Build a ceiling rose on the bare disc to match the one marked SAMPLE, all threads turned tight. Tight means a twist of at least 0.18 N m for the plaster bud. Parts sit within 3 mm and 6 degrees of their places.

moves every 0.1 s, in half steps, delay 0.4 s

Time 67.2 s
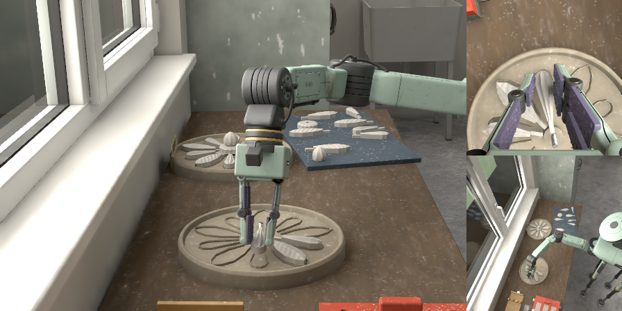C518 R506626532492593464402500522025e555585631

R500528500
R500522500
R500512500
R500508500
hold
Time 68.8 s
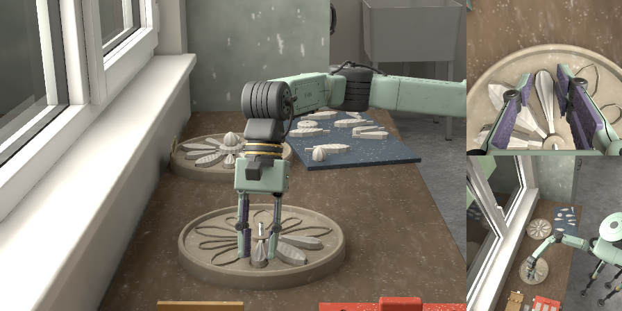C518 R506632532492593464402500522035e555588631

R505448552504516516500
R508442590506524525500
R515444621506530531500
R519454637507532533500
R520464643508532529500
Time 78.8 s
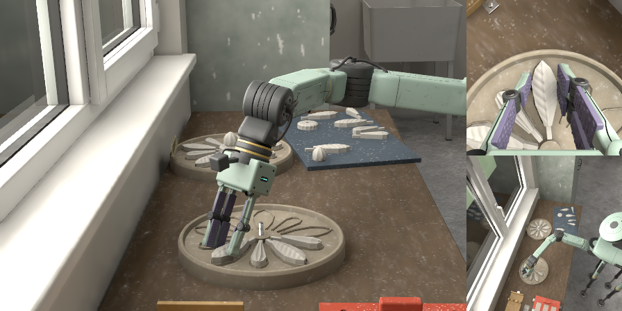C518 R492631536468589468429500570034e556586634

hold
hold
R500498500
R500488500
R501476504e500498500
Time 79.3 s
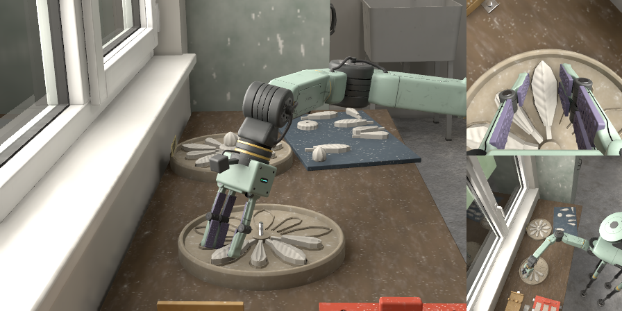C518 R492631536468589468429499570044e556586634

R503460524500504502500e505486520
R507452552503508506495
R512442589504512512500
R518446619506514515500
R521454640510516517500
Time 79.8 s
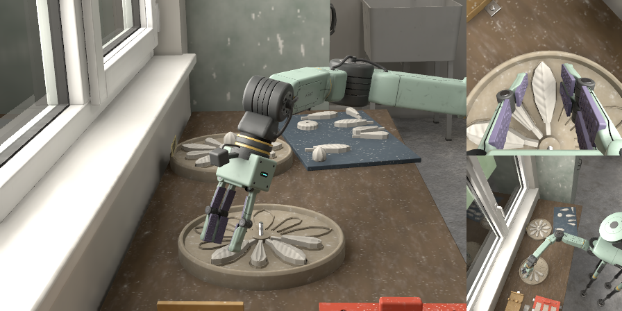C518 R492628537468589469429499571045e556586634

R526464648512518514500
R530480645514516510500
R534490647513516504500
R539498648510516501500
R540500646508516499500e580500594
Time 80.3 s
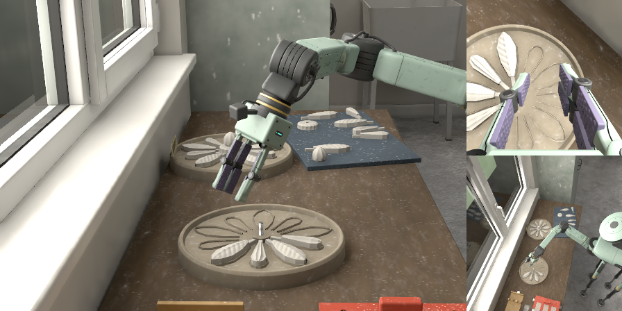C518 R497615565454586478439487578040e563577655

R544502645510514497500e582504586
R548502643510514497500e590502578
R552500642510516497500e597500573
R554500640510516497500e598504563
R556502642511516494500
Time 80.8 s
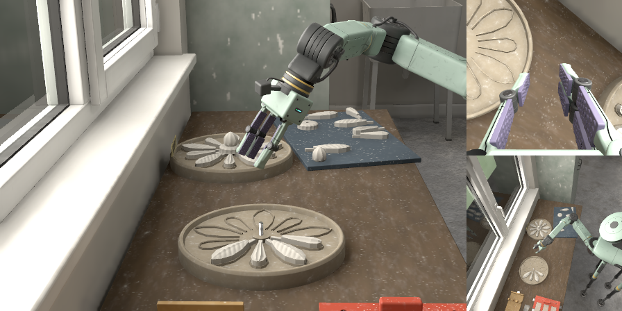C518 R507613602448585493451478584040e582572682

R558502639511516494500
R561502633511514494500
R563502633511516494500
R567500634511516494500
R566500628509516495500
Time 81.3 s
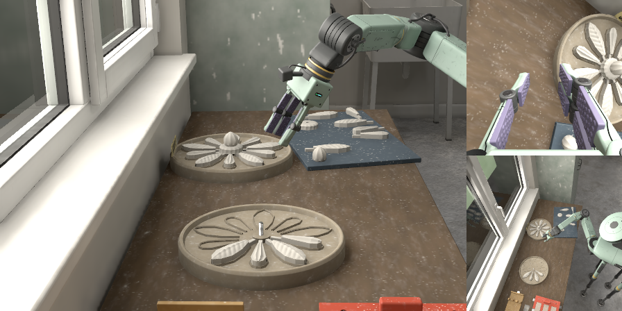C518 R521613639450586507463471588040e608573700

R568500626509516495500
R572500625509516493500
R573502621503514492500
R575506619495512491500e593534497
R577516617485510492500
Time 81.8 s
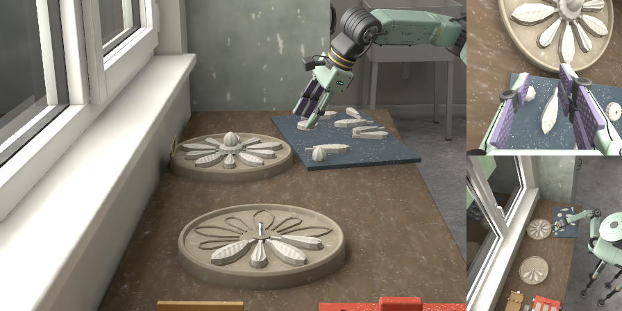C518 R538613673455587521473464590040e638575708

R576528611475508493500
R573540605467508494500
R573550601463506497500
R562552584468506500500
R547544560474504502500
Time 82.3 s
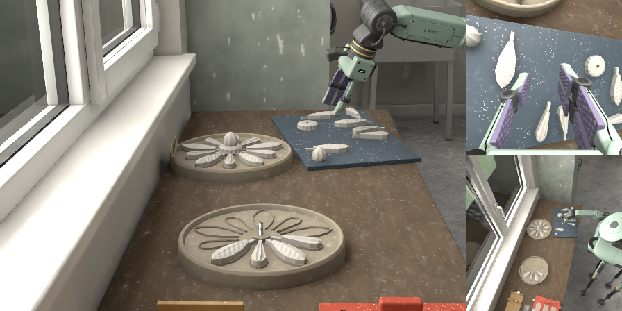C518 R558615704463591521481471594040e664583708

R526528531484502500500
R510516513
hold
R500502500
hold
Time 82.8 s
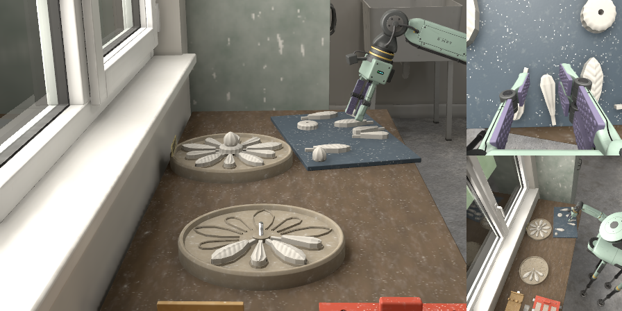C518 R575627725464593496485499599040e678599705

R500500500500502500500
hold
hold
R500512502500498500500
R500524502
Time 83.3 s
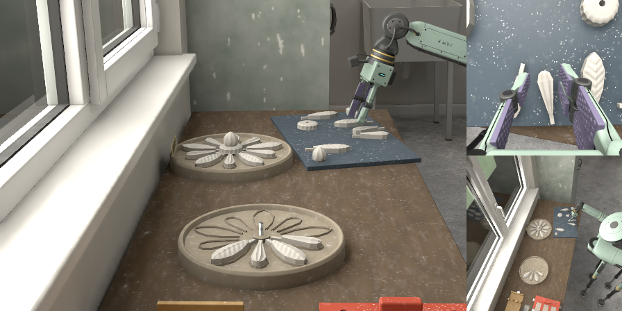C518 R575628726464593495485500599040e679600705

R498528502500498500500
R500522500
R500516500
R500510500
R500506500
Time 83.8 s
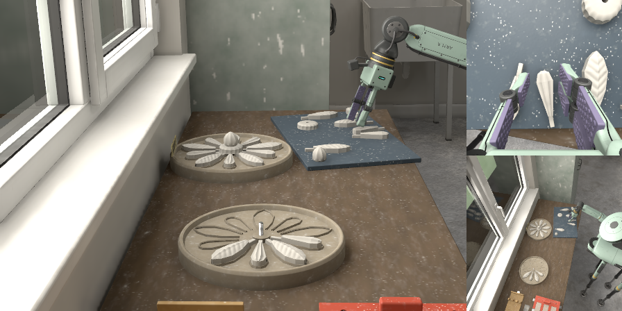C518 R575631726464593494485500599040e679602704

R500502500
hold
R500500500500500500478
hold
hold
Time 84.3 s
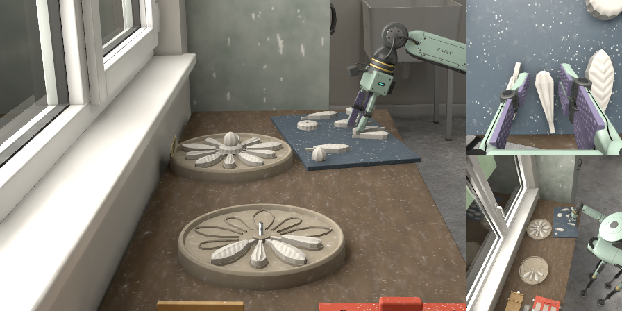C518 R575634726464593495484500599040e679604704

hold
hold
hold
hold
hold
R500486500500500500490
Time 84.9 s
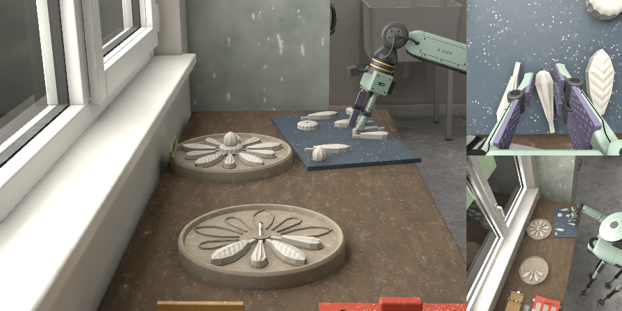C518 R575634726464593495484500599025e679604704

R497468496502500500500
R485450482512502498500
R472440459522504497500
R452436430532506500500
R435436406538508501500e449426513
R427448393535508505500
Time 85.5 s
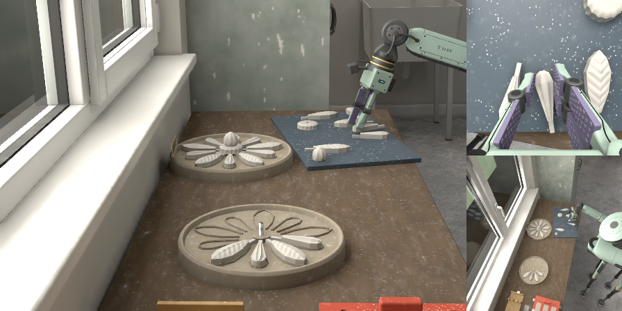C518 R575631726464593495484499599025e679602704

R421460384527506508500
R423478379512502511500
R423490379498498512500
R424498375489496512500
R426500375485496510500
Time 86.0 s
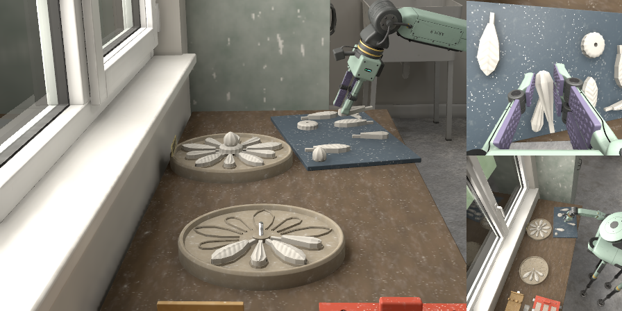C518 R561616707465591523490472596025e669585707

R428500373483496508500
R428500373481496509500
R427500369481496509500
R429500366483496506500
R431500366483496506500
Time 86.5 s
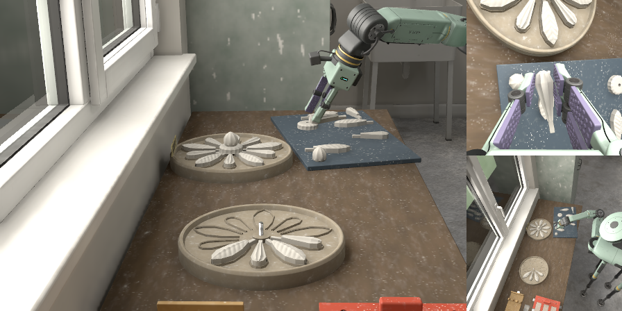C518 R541613675457587523493471595025e642575709

R433500366483496506500
R435500366482496504500e389506443
R434500362482496504500
R436500359482496502500
R438498361484496502500
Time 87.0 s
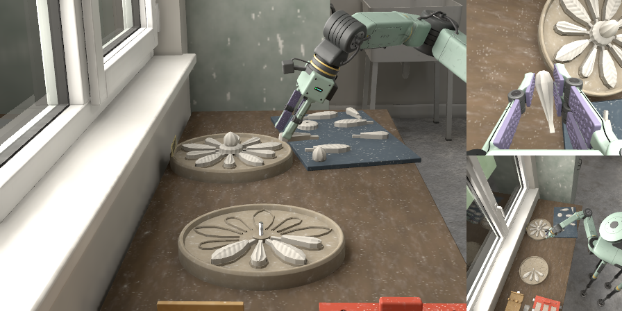C518 R522613641451587509491485599025e612572702

R441500365486498500500
R443502363488498498500
R444512360493498493500
R449522362499500490500
R450534359502502488500
